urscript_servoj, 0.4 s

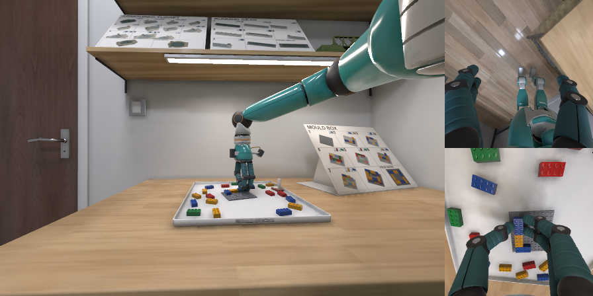R joints 110 102 -96 95 104 -75 -138, 470 -489 27, -2 0 -100, -89 46 2, 13, tips 0 -16 145, 12 14 146, -12 14 146. L joints 138 69 -84 103 -63 95 -26, 470 156 219, 0 0 -100, 0 -100 0, 126, tips 0 75 145, 12 -74 147, -12 -74 147. Torso joints 384. Base. Head -46 0. Camera 158 -65 161, 70 -72 0, -72 -70 0
servoj([1.9138, 1.7723, -1.6824, 1.6532, 1.8190, -1.3012, -2.4135]) # right
rq_move(229) # right
set_thumb([0.000, -0.016, 0.145]) # right
set_index([0.012, 0.014, 0.146]) # right
set_middle([-0.012, 0.014, 0.146]) # right
servoj([2.4044, 1.2118, -1.4744, 1.8040, -1.1045, 1.6594, -0.4511]) # left
rq_move(0) # left
set_thumb([0.000, 0.075, 0.145]) # left
set_index([0.012, -0.074, 0.147]) # left
set_middle([-0.012, -0.074, 0.147]) # left
set_torso([0.384])
set_base([0.000, 0.000, 0.0000])
set_head([-0.8002, -0.0014])

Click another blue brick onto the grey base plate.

servoj([1.9089, 1.7714, -1.6807, 1.6533, 1.8182, -1.2977, -2.4135]) # right
rq_move(255) # right
set_thumb([0.000, -0.013, 0.144]) # right
set_index([0.012, 0.012, 0.146]) # right
set_middle([-0.012, 0.011, 0.146]) # right
set_base([0.000, 0.000, 0.0001])
set_head([-0.7981, -0.0013])
